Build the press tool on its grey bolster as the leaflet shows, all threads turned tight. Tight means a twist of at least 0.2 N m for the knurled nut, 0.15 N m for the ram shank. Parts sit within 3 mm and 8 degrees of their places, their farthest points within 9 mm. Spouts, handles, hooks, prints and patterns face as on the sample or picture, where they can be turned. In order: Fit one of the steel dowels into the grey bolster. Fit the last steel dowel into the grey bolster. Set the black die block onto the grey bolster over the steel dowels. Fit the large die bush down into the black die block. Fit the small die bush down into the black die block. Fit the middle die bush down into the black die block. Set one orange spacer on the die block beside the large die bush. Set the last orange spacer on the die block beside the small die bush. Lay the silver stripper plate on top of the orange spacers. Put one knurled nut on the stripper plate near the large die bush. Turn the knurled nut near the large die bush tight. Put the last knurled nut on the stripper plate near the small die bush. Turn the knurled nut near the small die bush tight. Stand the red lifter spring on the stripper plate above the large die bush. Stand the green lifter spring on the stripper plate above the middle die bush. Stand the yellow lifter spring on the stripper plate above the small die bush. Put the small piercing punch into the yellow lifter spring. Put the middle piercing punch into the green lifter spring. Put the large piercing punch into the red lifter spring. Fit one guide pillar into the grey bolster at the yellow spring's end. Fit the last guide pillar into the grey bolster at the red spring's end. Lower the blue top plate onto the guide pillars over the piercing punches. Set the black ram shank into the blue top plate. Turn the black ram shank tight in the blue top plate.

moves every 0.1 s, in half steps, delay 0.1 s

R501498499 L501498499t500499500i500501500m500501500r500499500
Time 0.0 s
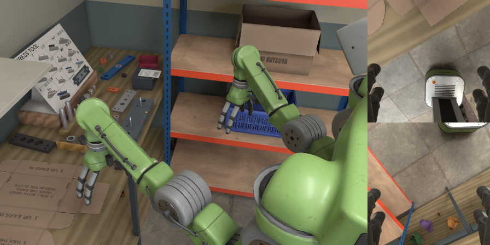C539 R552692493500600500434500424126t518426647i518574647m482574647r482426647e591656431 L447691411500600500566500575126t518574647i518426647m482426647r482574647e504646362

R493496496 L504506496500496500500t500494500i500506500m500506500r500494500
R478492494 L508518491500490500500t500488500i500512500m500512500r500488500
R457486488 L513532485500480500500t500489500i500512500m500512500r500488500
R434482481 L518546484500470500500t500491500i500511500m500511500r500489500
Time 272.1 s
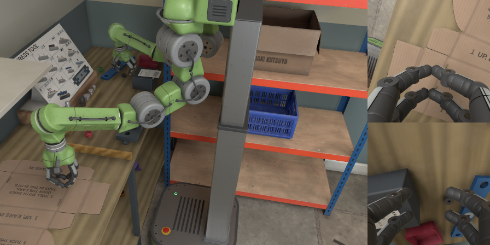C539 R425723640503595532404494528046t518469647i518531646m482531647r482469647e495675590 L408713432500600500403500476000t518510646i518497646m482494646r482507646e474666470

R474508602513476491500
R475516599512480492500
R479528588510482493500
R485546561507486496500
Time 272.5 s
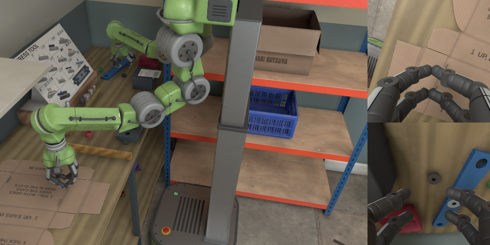C539 R419727664504591541401499510046t518469647i518531646m482531647r482469647e484675600 L408713432500600500403500476000t518510646i518497646m482494646r482507646e474666470

R492558533506492499500
R497556513504496500500
R499542503
R500522500
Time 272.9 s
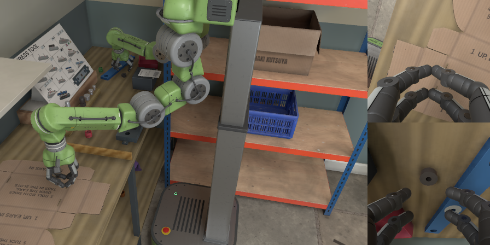C539 R418738669504590543400501507046t518469647i518531646m482531647r482469647e482677602 L408713432500600500403500476000t518510646i518497646m482494646r482507646e474666470

hold
hold
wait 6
R501500497
hold
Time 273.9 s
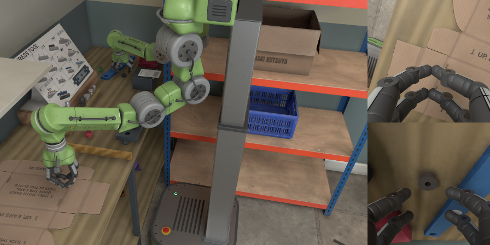C539 R418739669503590543400500507046t518469647i518531646m482531647r482469647e482677602 L408713432500600500403500476000t518510646i518497646m482494646r482507646e474666470

hold
hold
R503510501t500505500i500496500m500495500r500505500e496486502
R503520501e496490502
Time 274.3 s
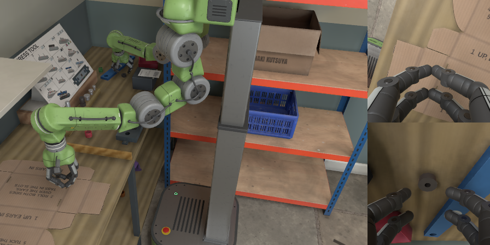C539 R418740668503590543400500507046t518469647i518531646m482531647r482470647e482677602 L408713432500600500403500476000t518510646i518497646m482494646r482507646e474666470

R504524500t500505500i500496500m500495500r500505500
R504522500t500505500i500496500m500495500r500505500
R501510502t500505500i500496500m500495500r500505500
Rt500505500i500496500m500495500r500505500
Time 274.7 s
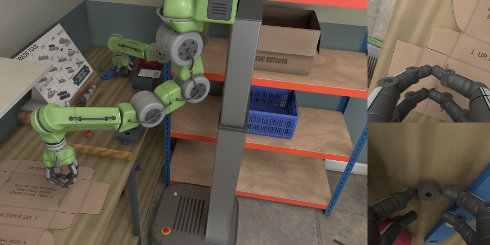C539 R418745669503590543400500507032t518477647i518525646m482523647r482477647e482677602 L408713432500600500403500476000t518510646i518497646m482494646r482507646e474666470

Rt500505500i500496500m500495500r500505500
Rt500505500i500496500m500495500r500505500
Rt500502500i500496500m500495500r500505500
Rt500499500i500501500m500495500r500505500
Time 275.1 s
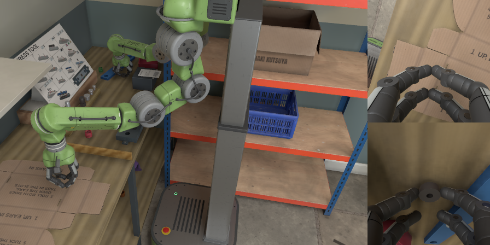C539 R418745669503590543400500507026t518481647i518523647m482518647r482482647e482677602 L408713432500600500403500476000t518510646i518497646m482494646r482507646e474666470

Rm500495500r500505500
Rm500495500r500505500
Rm500495500r500505500
Rm500495500r500505500
